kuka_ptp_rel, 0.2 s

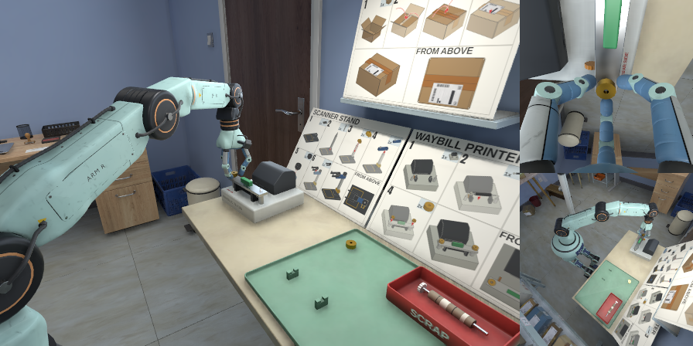R joints -26 54 36 -5 82 -121, 596 290 104, 0 -1 -100, -84 54 0, 31, tips 0 -23 147, 20 12 147, -20 12 147. Torso joints 191. Base. Camera 32 -499 488, 60 70 -37, 75 -67 -5

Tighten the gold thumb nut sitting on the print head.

PTP_REL {A1 -0.02, A2 -0.19, A3 0.37, A4 -0.14, A5 -0.23, A6 -23.91}
GRIP(20.7)
SET_thumb({thumb_x 0.0, thumb_y 5.7, thumb_z -0.1})
SET_index({index_x -5.2, index_y -3.2, index_z 0.0})
SET_middle({middle_x 3.7, middle_y -3.0, middle_z 0.1})
